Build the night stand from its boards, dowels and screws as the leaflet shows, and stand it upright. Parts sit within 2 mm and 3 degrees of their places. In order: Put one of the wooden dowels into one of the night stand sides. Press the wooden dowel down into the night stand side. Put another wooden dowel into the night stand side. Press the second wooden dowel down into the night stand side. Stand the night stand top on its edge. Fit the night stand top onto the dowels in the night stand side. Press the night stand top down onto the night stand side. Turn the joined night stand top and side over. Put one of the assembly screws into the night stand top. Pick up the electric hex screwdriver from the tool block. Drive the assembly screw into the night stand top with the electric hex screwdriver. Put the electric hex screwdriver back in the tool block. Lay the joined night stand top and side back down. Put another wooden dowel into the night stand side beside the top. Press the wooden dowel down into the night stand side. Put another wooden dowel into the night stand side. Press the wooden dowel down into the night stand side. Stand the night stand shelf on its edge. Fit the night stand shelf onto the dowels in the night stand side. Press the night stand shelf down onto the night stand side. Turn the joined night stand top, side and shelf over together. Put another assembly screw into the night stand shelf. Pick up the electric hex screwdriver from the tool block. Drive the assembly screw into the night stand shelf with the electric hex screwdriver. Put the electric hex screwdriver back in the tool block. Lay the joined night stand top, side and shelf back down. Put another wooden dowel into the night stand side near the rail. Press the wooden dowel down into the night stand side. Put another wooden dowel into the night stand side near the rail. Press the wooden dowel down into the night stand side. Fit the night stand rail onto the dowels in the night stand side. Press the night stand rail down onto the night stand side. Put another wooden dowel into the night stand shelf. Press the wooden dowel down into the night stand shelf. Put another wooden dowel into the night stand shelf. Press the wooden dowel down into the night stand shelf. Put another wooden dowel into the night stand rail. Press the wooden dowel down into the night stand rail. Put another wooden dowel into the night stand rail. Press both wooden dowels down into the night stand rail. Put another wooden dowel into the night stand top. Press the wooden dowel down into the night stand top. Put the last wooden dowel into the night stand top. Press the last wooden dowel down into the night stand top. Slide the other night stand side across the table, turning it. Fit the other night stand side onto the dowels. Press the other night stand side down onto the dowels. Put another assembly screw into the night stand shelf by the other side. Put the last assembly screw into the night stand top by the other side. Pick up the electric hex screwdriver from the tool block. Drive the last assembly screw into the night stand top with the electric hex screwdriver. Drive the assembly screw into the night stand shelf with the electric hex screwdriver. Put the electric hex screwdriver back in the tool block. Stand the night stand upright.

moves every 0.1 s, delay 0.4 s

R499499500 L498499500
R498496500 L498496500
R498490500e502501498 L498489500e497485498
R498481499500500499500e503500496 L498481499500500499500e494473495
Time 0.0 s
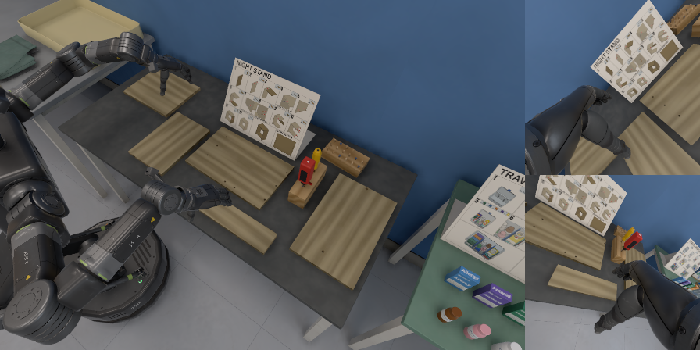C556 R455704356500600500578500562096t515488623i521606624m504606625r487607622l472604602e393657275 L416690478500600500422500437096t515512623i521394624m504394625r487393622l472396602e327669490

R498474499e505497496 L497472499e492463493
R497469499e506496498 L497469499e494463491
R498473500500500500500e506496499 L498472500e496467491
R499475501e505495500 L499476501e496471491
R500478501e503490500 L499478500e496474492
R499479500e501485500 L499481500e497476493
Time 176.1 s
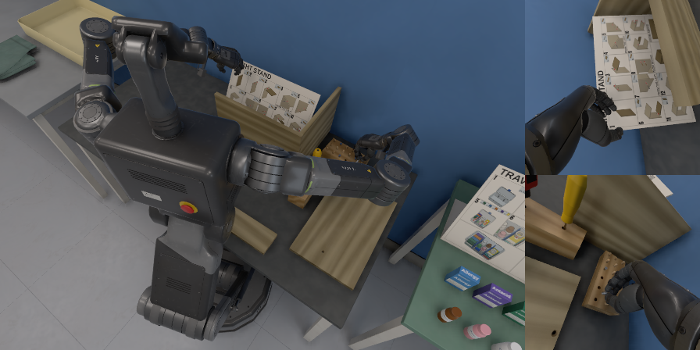C556 R597741431500600500433500574000t516540623i523555625m506555624r490542560l478540554e577668354 L464697510493586550400491503035t515478624i521428626m504429625r487428622l472426609e373633462

R480450489490489496500
R475451486487486494500e504479497
R473452486486485493500t500504499i500499500m500498499e503482502
R472456488486484493500t500505499m500497499r500500499l500501499e502485507
R472459489486484493500i500498500
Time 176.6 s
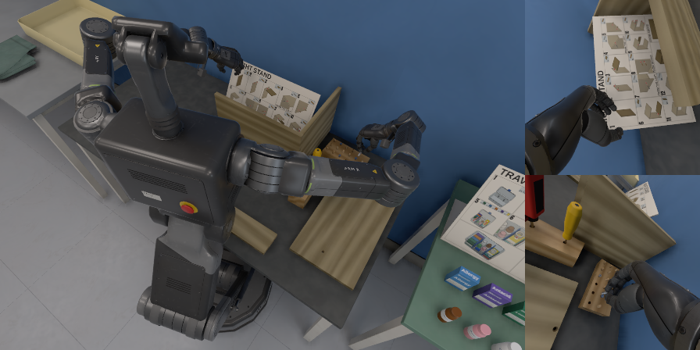C556 R595724430503600496429505571000t516540623i523555625m506555624r490542560l478540554e579662350 L464697510493586551400491503035t515478624i521428626m504429625r487428622l472426609e373633462

R471462489486484492500r500500498
R471464490486484492500t499503499i500496499
R470467491487484492500
R470471492487484492500
R470474493488484491500i499498499m500498500
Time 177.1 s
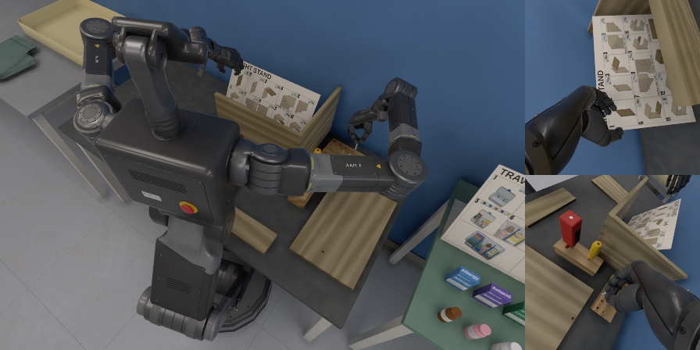C556 R583703423517596477416527548000t517541623i524556626m506555624r490542559l478541553e580654351 L464697511493586550400491503035t515478624i521428626m504429625r487428622l472426609e373633462

R470478493489484490500e497490523
R470481494490483490500e497485522
R469484494490483490500e496482524
R469488495490483490500t500501500i500499500m500499500e495483525
R470491495491483490500r500500501e494480524
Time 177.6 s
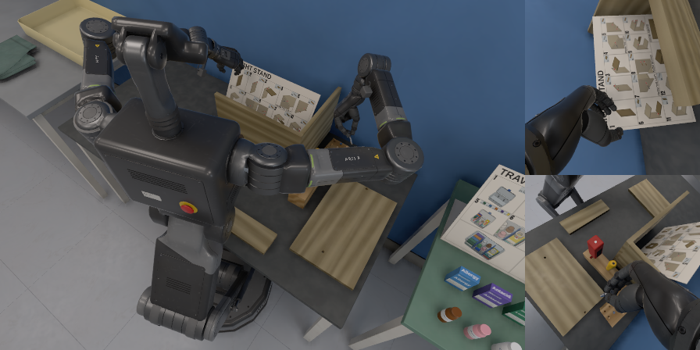C556 R570689419538586466413546517000t516541623i524553625m506554625r490542558l478541553e580651360 L464697511493586550400491503035t515478624i521428626m504429625r487428622l472426609e373633462

R470495495492483490500l501499501e493477523
R470498495494482490500t500502499i499498499r500500502e492479523
R470502495495482490500t500503499m500498499e491486524
R470506495495482490500e489490527
R471510495496482490500e487489529
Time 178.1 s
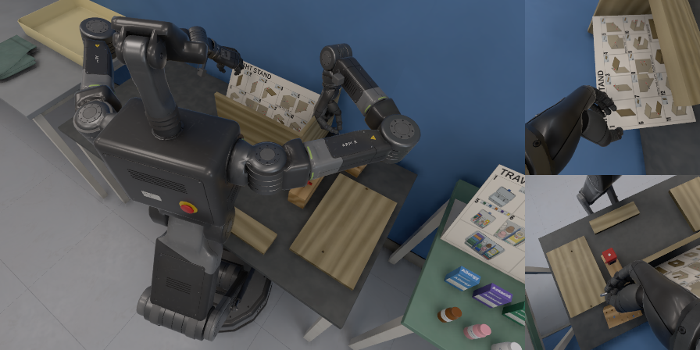C556 R557683417562572468422560485000t516541624i524554625m506554625r490542559l478541553e578643370 L464697511493586550400491503035t515478624i521428626m504429625r487428622l472426609e373633462

R472514496498481491500i500498500e484489528
R472518495499481492500e484488528
R472522494501480492500t500504499r500500499e481493530
R473525494503480492500i499497499m500498499l500501499
R474531494504480493500
